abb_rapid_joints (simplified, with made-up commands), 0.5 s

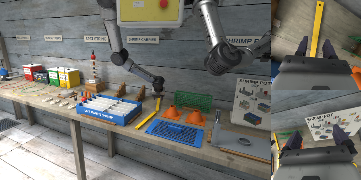R joints -41 6 70 123 71 -62 145, 133 -595 408, 76 -22 -61, -28 -96 -1, 94. L joints 28 4 -101 68 -5 -65 -77, 329 -41 68, 52 0 -85, 0 -100 0, 46. Torso joints 672. Base. Camera -882 -106 532, 93 19 -32, 20 -98 0
T_ROB_R: MoveAbsJ [-40.9,6.1,69.6,123.3,70.7,-62.3,144.8], v10, fine, tool0;
T_ROB_R: g_MoveTo 94.0;
T_ROB_L: MoveAbsJ [27.8,4.2,-101.4,67.8,-4.6,-64.7,-76.7], v10, fine, tool0;
T_ROB_L: g_MoveTo 46.4;
Set_torso [672.0];
Set_base [0.0,0.0,0.0];

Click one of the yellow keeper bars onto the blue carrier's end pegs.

T_ROB_L: MoveAbsJ [26.7,1.7,-101.3,60.2,-5.4,-60.0,-75.5], v80, fine, tool0;
